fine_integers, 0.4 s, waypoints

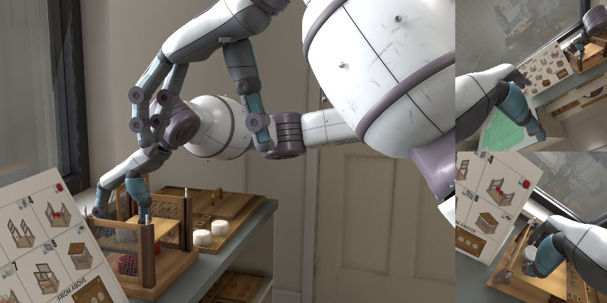R 770 186 124, -7 4 -100, 100 -3 -7, 52, tips 21 22 153, 34 94 155, 9 94 155. L 459 546 410, 0 1 -100, -100 2 0, 119, tips 21 14 152, 30 -130 154, 6 -130 154. Base. Camera 230 1171 543, 30 -93 -23, -95 -31 0
76957,18586,12422,-22074,-21315,372,5173,2120,2178,15314,3391,9379,15479,930,9403,15464,45949,54618,41030,-21927,22440,92,11900,2136,1353,15193,2993,-12959,15360,576,-13010,15448,0,0,0

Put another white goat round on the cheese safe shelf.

76549,17319,18231,-22726,-20618,318,5171,2105,2198,15315,3387,9388,15476,926,9402,15464,45945,54621,41036,-21927,22440,90,11900,2135,1353,15193,2993,-12959,15360,576,-13010,15449,7,9,1
